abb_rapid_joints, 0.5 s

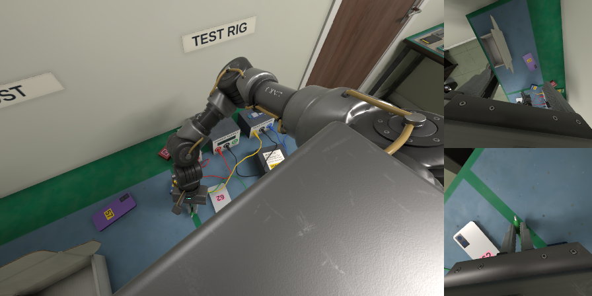R joints 69 17 -118 103 -51 -15 33, 338 -89 40, -19 18 -97, 68 73 1, 11. L joints 137 35 -124 112 -72 33 -149, 480 279 482, 0 0 -100, 76 -65 0, 110. Torso joints 888. Base. Camera 106 -43 771, 43 -34 -84, -62 -79 0
T_ROB_R: MoveAbsJ [69.1,17.1,-118.4,102.5,-50.5,-14.5,32.6], vmax, fine, tool0;
T_ROB_R: g_MoveTo 10.6;
T_ROB_L: MoveAbsJ [136.6,34.6,-123.8,111.8,-72.0,32.6,-149.5], vmax, fine, tool0;
T_ROB_L: g_MoveTo 110.0;
Set_torso [888.4];
Set_base [0.0,0.0,0.0];

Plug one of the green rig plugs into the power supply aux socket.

T_ROB_R: MoveAbsJ [75.0,28.8,-115.1,114.5,-58.2,-19.4,60.9], vmax, fine, tool0;
T_ROB_R: g_MoveTo 0.0;
